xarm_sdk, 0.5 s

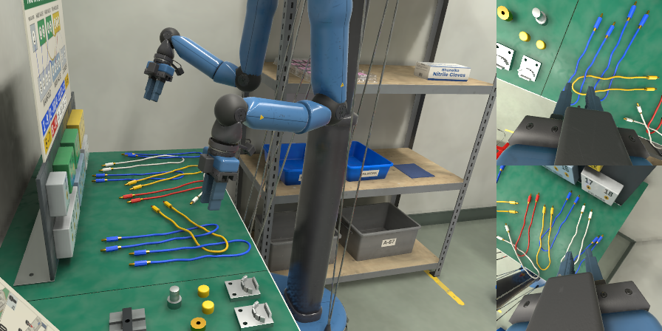R 431 -335 239, 34 30 -89, 67 -75 0, 24. L 340 308 149, 18 6 -98, 27 -96 0, 29. Base. Camera 528 1146 613, -29 -87 -39, -96 28 7
right.set_servo_cartesian([430.9, -334.6, 239.3, 179.8, -26.9, 41.9])
right.set_gripper_position(217)
left.set_servo_cartesian([340.4, 308.2, 148.8, -179.8, -11.1, 15.7])
left.set_gripper_position(260)
base.move(0.0, 0.0, 0.0)

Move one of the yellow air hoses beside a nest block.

left.set_servo_cartesian([306.0, 298.1, 115.2, -179.9, -14.0, 36.8])
left.set_gripper_position(314)
base.move(0.1, 0.0, 0.0)
